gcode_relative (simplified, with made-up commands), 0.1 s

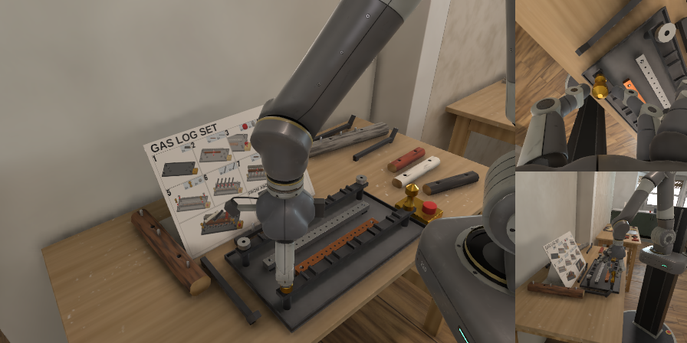R 379 -119 133, 1 0 -100, -14 -99 0, 37, tips 0 -32 176, 30 124 157, 0 29 178, -30 125 157. Base. Camera 425 351 644, -1 -84 -54, -100 5 -6

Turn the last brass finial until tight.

G91 G1 X0.0 Y0.0 Z0.0 A0.0 B0.0 C11.0 S37.4
